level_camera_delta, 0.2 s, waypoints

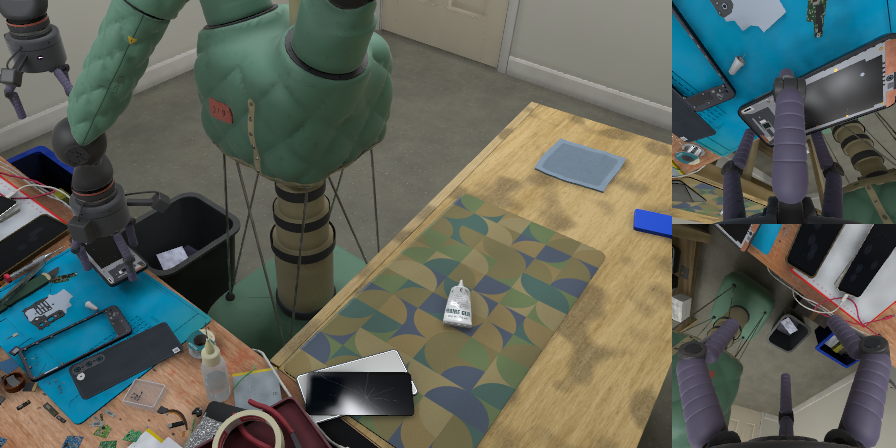R -497 570 991, 0 100 0, -90 0 -44, 102. L -375 745 785, 1 100 0, -68 0 73, 86. Camera 790, 0 64 76, 100 0 0

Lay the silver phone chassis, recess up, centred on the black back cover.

R500500500500500500500 L506495487500486500494
